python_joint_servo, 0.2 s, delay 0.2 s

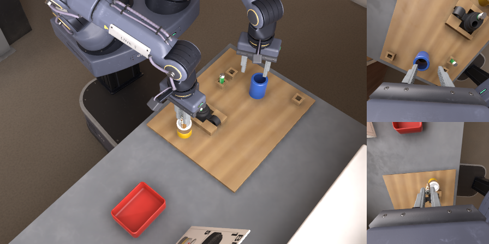R joints -1 36 11 78 -27 73 -78, 537 -186 899, -1 1 -100, -99 -15 1, 13. L joints -41 48 -39 80 9 64 130, 530 89 865, 0 0 -100, -84 -54 0, 53. Torso joints 405. Base. Camera 1027 -575 1844, -42 34 -84, 64 77 -2
right.servo_j([-0.023, 0.621, 0.199, 1.365, -0.476, 1.273, -1.366])
right.gripper.move(0.013)
left.servo_j([-0.718, 0.832, -0.676, 1.398, 0.151, 1.111, 2.277])
left.gripper.move(0.053)
torso.move(0.405)
base.move(0.000, 0.000, 0.000)

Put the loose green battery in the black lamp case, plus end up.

right.servo_j([0.146, 0.680, 0.174, 1.159, -0.477, 1.332, -1.614])
right.gripper.move(0.008)
left.servo_j([-0.858, 0.728, -0.594, 1.639, 0.063, 0.991, 2.089])
left.gripper.move(0.032)
